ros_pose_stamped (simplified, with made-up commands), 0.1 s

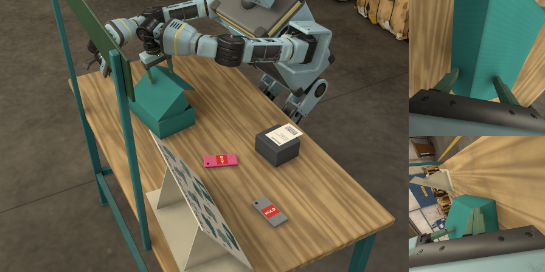R 685 -142 99, 0 84 -55, 4 -55 -83, 0. L 552 -21 161, -15 0 -99, 99 0 -15, 80. Base. Camera 1251 1407 1172, -40 -65 -64, -84 55 -3
right_pose: {position: {x: 0.6846, y: -0.1417, z: 0.0993}, orientation: {x: -0.880, y: -0.017, z: -0.009, w: 0.474}}
right_gripper: {position: 0.0000}
left_pose: {position: {x: 0.5518, y: -0.0212, z: 0.1606}, orientation: {x: -0.705, y: -0.705, z: 0.053, w: 0.055}}
left_gripper: {position: 0.0798}
base: {forward: 0.0000, left: 0.0000, turn_left: 0.000}

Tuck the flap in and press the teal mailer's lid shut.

right_pose: {position: {x: 0.6865, y: -0.0963, z: 0.0728}, orientation: {x: -0.886, y: -0.006, z: -0.003, w: 0.464}}
left_pose: {position: {x: 0.5524, y: -0.0211, z: 0.1599}, orientation: {x: -0.705, y: -0.705, z: 0.052, w: 0.054}}
left_gripper: {position: 0.0796}
